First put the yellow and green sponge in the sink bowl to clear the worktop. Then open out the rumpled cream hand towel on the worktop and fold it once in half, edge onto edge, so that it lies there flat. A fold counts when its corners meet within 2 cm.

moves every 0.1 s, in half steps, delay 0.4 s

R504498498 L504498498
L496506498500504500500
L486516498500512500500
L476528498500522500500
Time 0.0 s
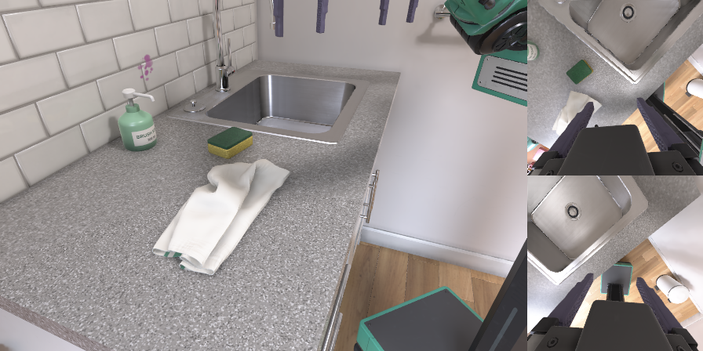C532 R588533498500600500593500538080e661486485 L519528433500600500593500538080e547483366

L466538498500528500500
L460544498500532502500
L460546498500534502500
L462544498502534502500
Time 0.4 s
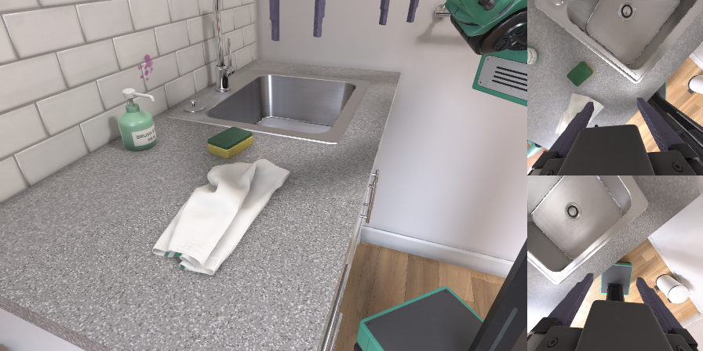C532 R589533498500600500593500538080e661486485 L516530433500600500595500532080e546484366

L462544498500532502500
L460544498500532502500
L460544498500534500500
L460546498500534500500
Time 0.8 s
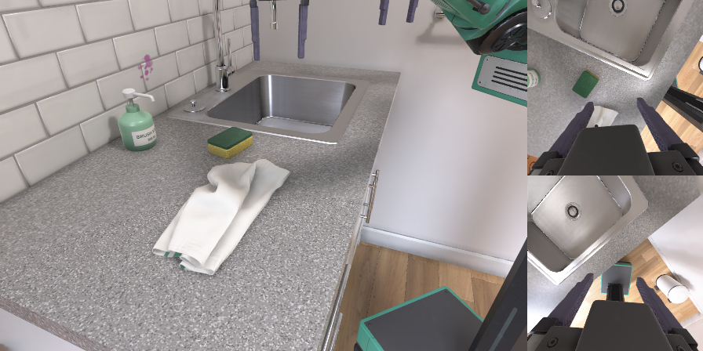C532 R588533498500600500593500538080e661486485 L507541433500600500600500507080e542490367

L460546496500534502500
L460544498502534502500
L460544498502532502500
L460542498500532502500
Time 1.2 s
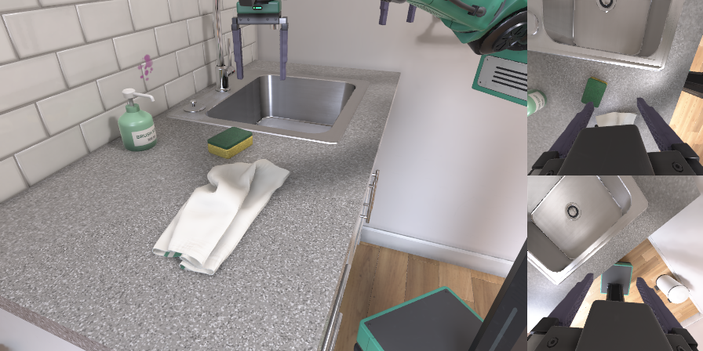C532 R589533498500600500593500538080e661486485 L498551433501600500598499482080e538495369

L462542498500532502500
L468536498500526502500
L476526498500520502500
L488514498500512502500
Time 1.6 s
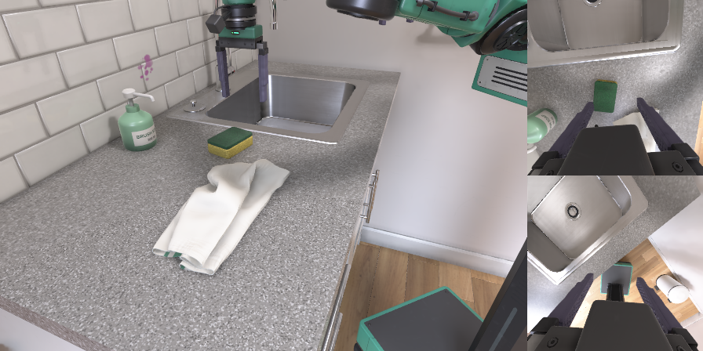C532 R589533498500600500593500538080e661486485 L488561432501600500590499457080e535501373

L498504498
hold
hold
hold
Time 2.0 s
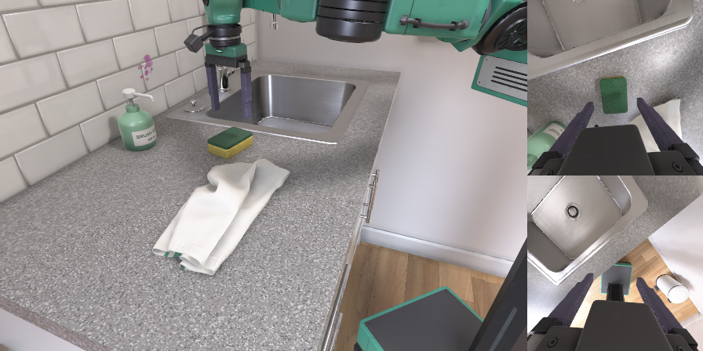C532 R588533498500600500593500538080e661486485 L481569432501600500581499441080e532509377

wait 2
L506496498
L506494498
hold
L504498498502502500500
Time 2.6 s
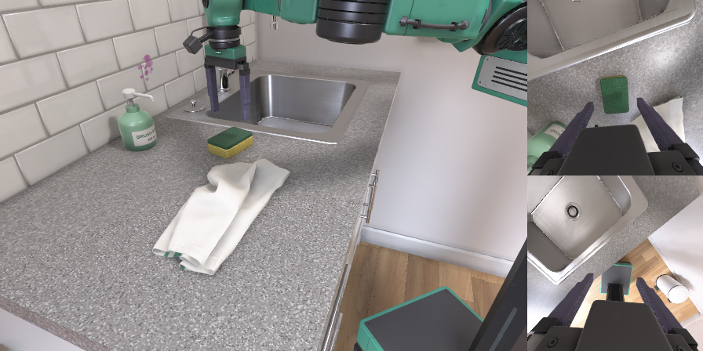C532 R588533498500600500593500538080e661486485 L481569432500600500581500441080e531509377

hold
L504504498500500500500
L504524496
L502546494
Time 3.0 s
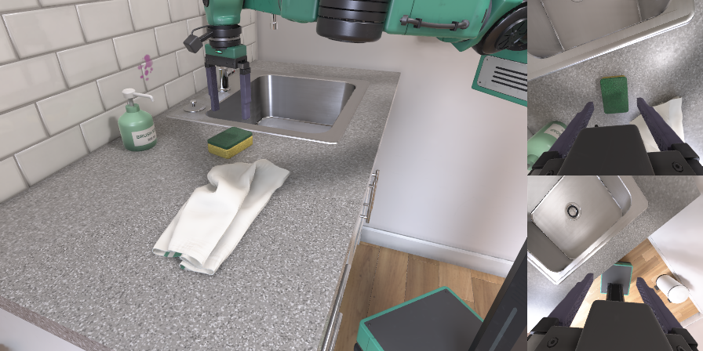C532 R589533498500600500593500538080e661486485 L481569432500600500581500441080e532509377

L502556494500498500500
L502558496
L502552498
L504542498
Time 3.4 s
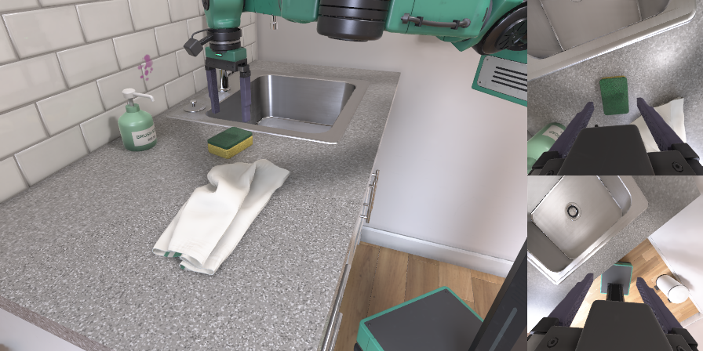C532 R589533498500600500593500538080e661486485 L481572432500600500581500441080e532508376

L502520498
hold
hold
L504498498500500502469
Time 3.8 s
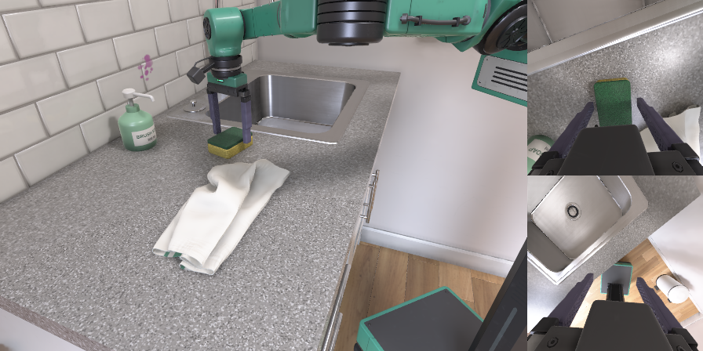C532 R588533498500600500593500538080e661486485 L481584431501600500581499441080e531511377

hold
L504498498500500500500
hold
hold
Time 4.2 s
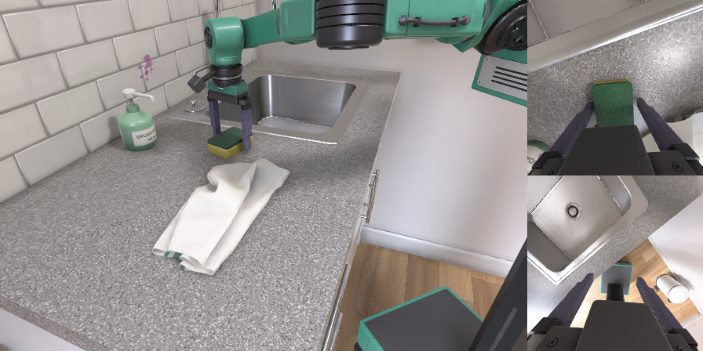C532 R589533498500600500593500538080e661486485 L481587431501600500581500441080e531512377

hold
hold
hold
hold
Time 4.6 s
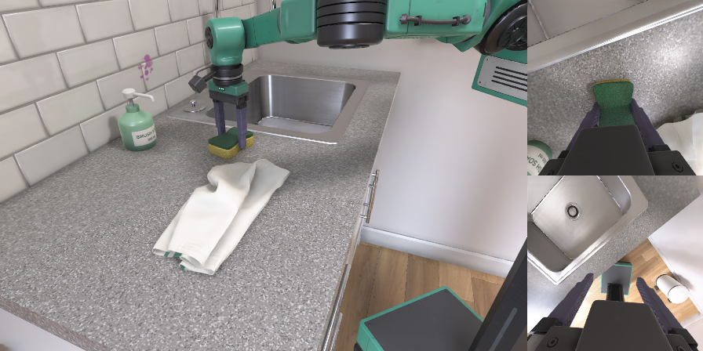C532 R588533498500600500593500538080e661486485 L481587431500600500581500441050e531511377

hold
L502470498
L504442500
L510420510
L516412522500498500500
L522436532500486500500
L528470542500474500500
L530490552500466500500
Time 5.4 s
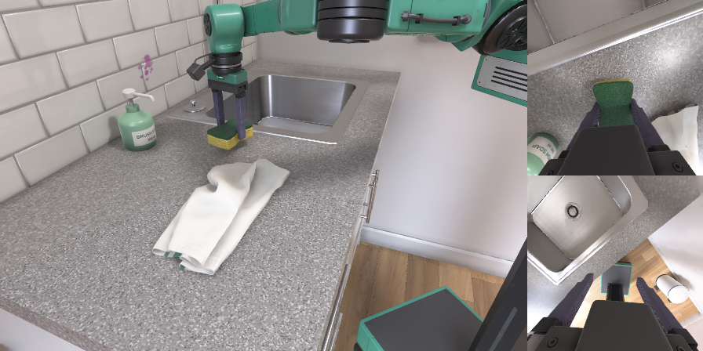C532 R588533498500600500593500538080e661486485 L481579432500600500581500441050e531509377

L534500556500464500500
L538504560500464500500
L542506566500464500500
L544508568500462500500
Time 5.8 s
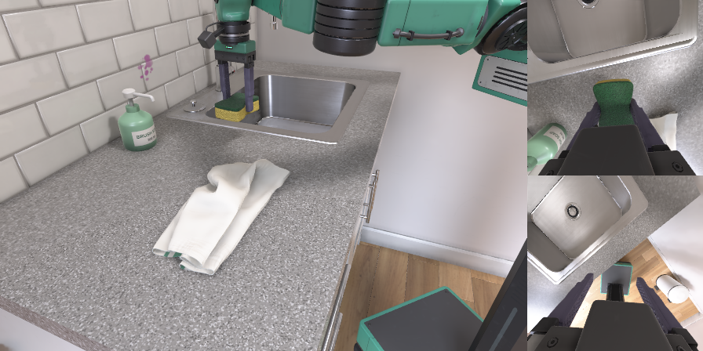C532 R589533498500600500593500538080e661486485 L486568440500600500588500453050e530513379

L542508568500462500500e502528560
L542508568500464500500e502510554
L542508568502464500500e504510554
L542510568502464500500e506506556
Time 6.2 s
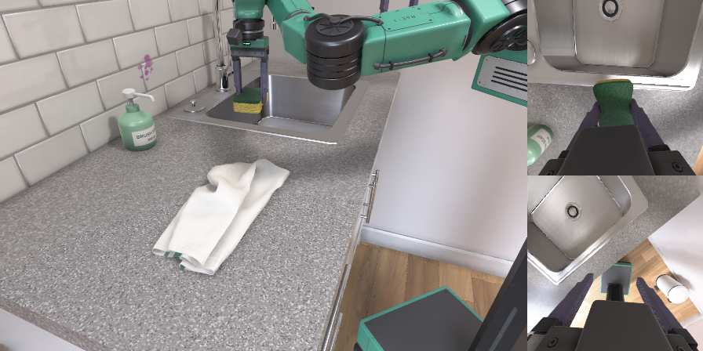C532 R588533498500600500593500538080e661486485 L493569454500600500598500479050e529527389

L540510566500464500500
L540506566500464500500
L540508564502466500500
L532506552502472502500
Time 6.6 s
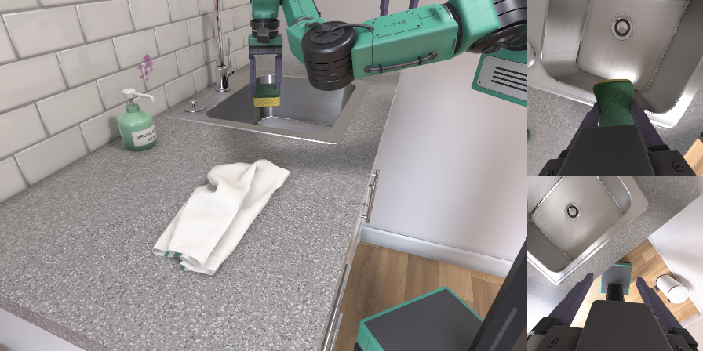C532 R588533498500600500593500538080e661486485 L502572470500600500600500508050e530531402

L524504534500480502500
L514500516502490500500
hold
L502498498
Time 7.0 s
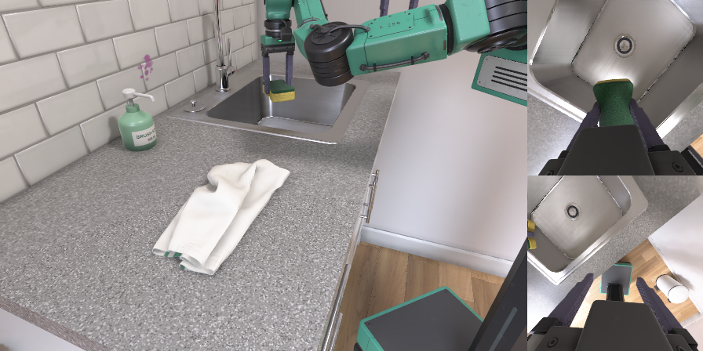C532 R589533498500600500593500538080e661486485 L510574484500600500594500533050e533533415

hold
L504502500
L504522498
L502546498
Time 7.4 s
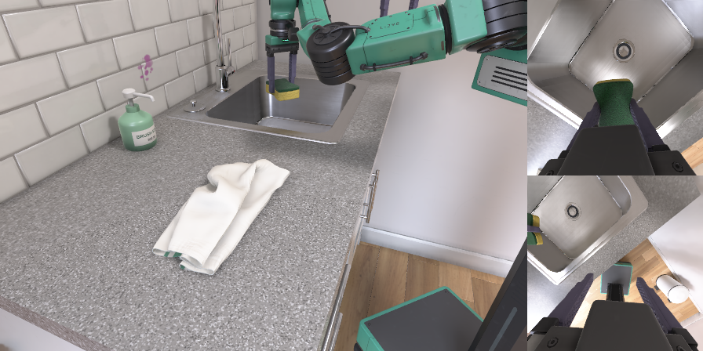C532 R588533498500600500593500538080e661486485 L512574488500600500592500540050e535534419

L502570498
L502588498
L502596498
L504598500
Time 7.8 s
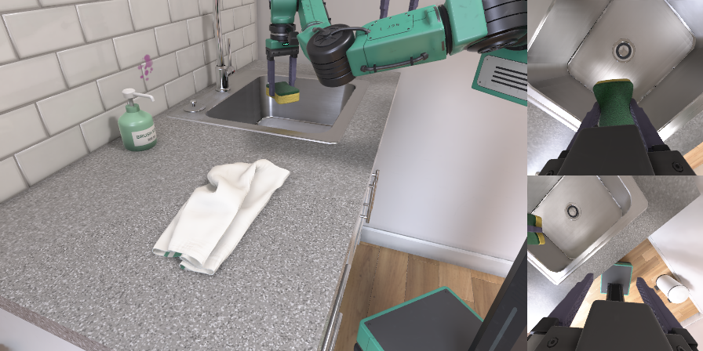C532 R589533498500600500593500538080e661486485 L512578488500600500592500540050e535535419

L504598498
L502596498
L502586498
L502572498
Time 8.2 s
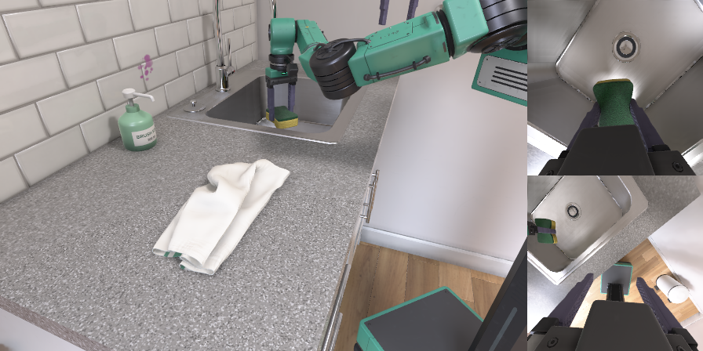C532 R588533498500600500593500538080e661486485 L512598488500600500592500540050e537541417

L502554500
L504538498
L502530498
L502526498500500502526
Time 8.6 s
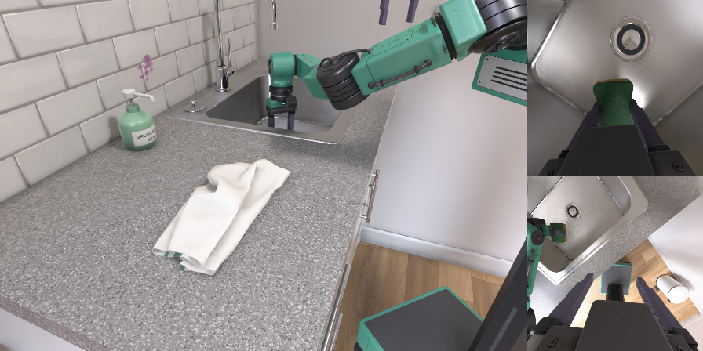C532 R588533498500600500593500538080e661486485 L512619488500600500592500540050e541547419

L502514498
hold
hold
hold
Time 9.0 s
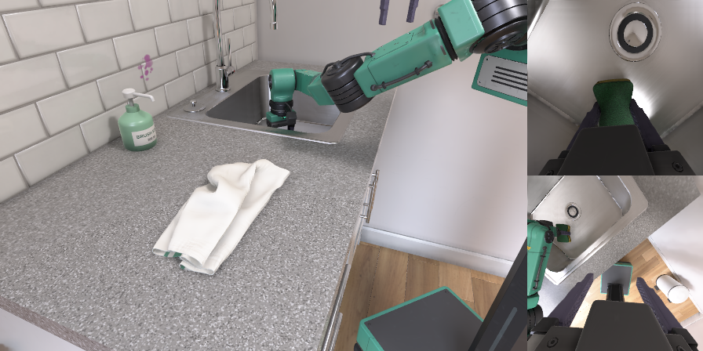C532 R589533498500600500593500538080e661486485 L512628488500600500592500540050e544550422

hold
L504498500
hold
hold
L502496498
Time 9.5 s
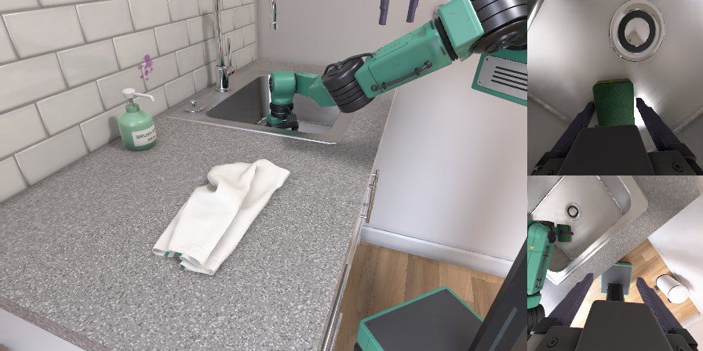C532 R588533498500600500593500538080e661486485 L512630488500600500592500540076e545550423

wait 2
L502472498e488488494
L502444498
L502418496
L504402496
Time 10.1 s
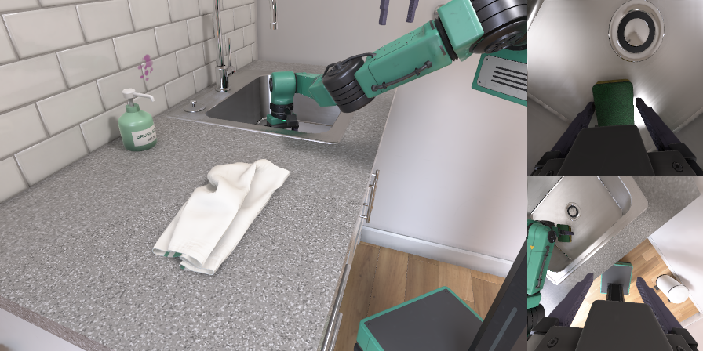C532 R588533498500600500593500538080e661486485 L512630488500600500592500540076e545550423

L504394498
L502394500
L502394500
L502394498
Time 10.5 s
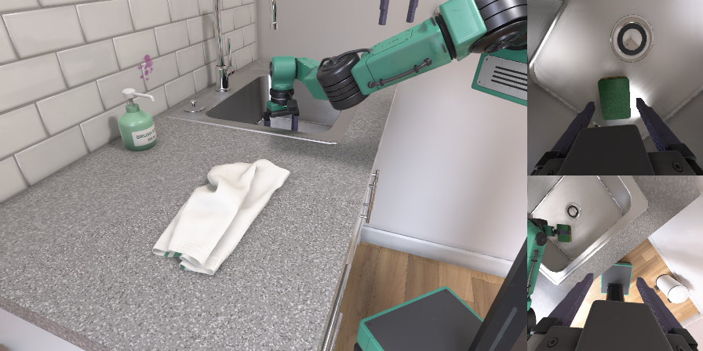C532 R588533498500600500593500538080e661486485 L512616488499600500592501540076e541547419

L502394488
L500400474500498498500e482464490
L494418448500492498500e474462462
L488440422498484500500e472464434
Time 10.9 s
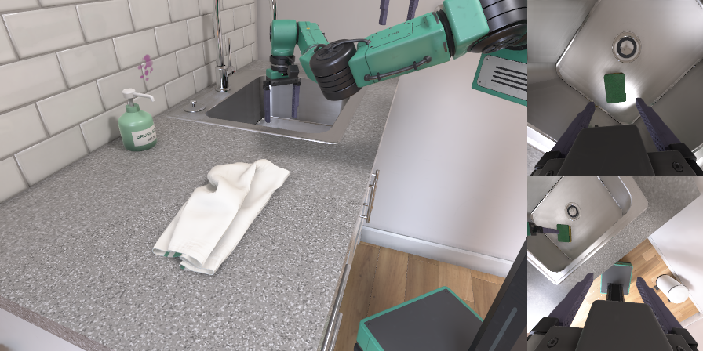C532 R589533498500600500593500538080e661486485 L512593488499600501592501540076e537541417

L486468404498480498500e476466414
L484492396500480498500
L484502396500480498500
L486504396498480498500
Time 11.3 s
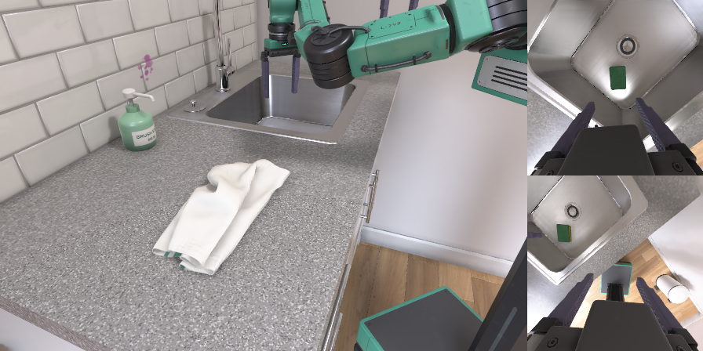C532 R589533498500600500593500538080e661486485 L511574480499600501590500543076e532534412

L486504396498480500500
L486502394500482500500
L486502394500482498500
L484502396500480498500
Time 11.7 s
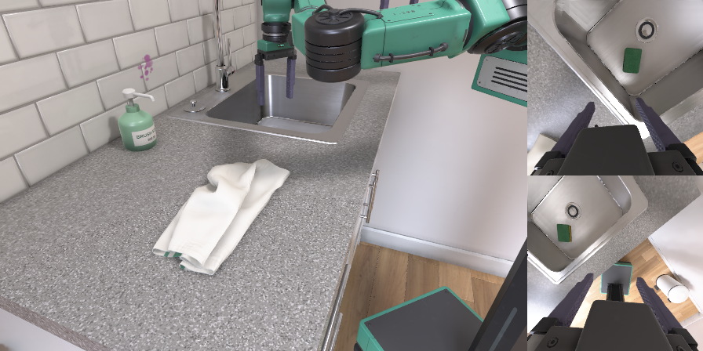C532 R588533498500600500593500538080e661486485 L507572458500600501583500556076e529524389

L484502396500480500500
L484502396498482500503
L484504396498482500500
L484504396498480500500e540478466
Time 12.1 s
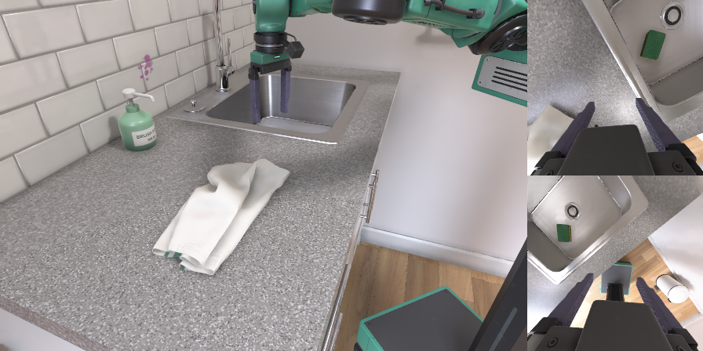C532 R589533498500600500593500538080e661486485 L503573435500600500574500568076e535502370

L486502396498480500500
L486502396500482500500
L484502396500482500500
L484504398498482500500
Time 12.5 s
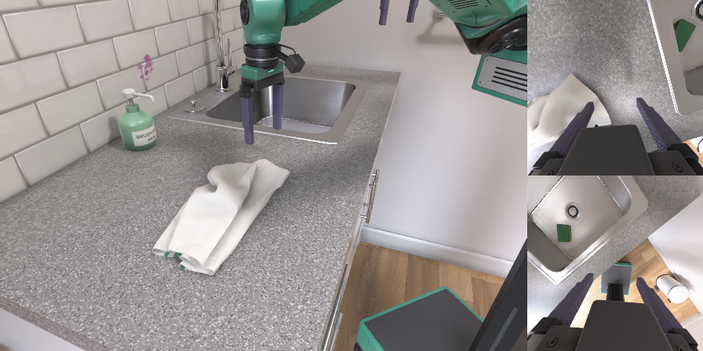C532 R588533498500600500593500538080e661486485 L499575412500600500563500578079e546490361

L484504400498482500500
L486502404498482500500
L490500422498486500500
L494500444498490500500
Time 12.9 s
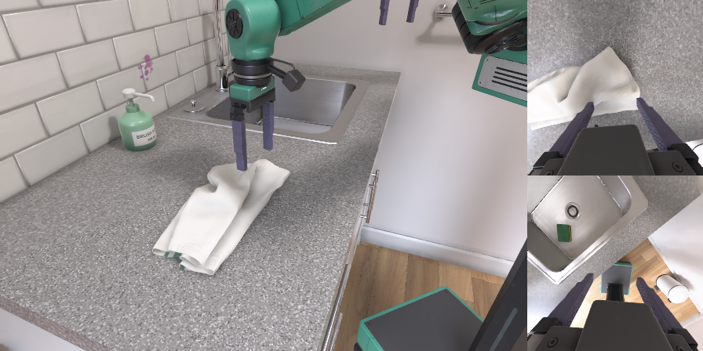C532 R589533498500600500593500538080e661486485 L495576389500600501551499586079e555487354

L498500470
hold
L502498498
hold
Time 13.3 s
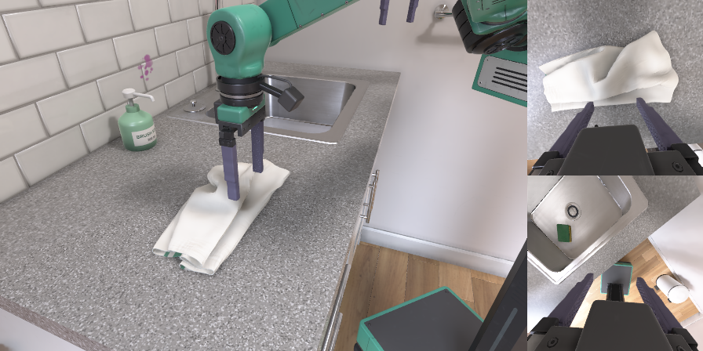C532 R588533498500600500593500538080e661486485 L492577371500600500540499592079e558487351

L502502500
L502518500
L502536498
L502542500
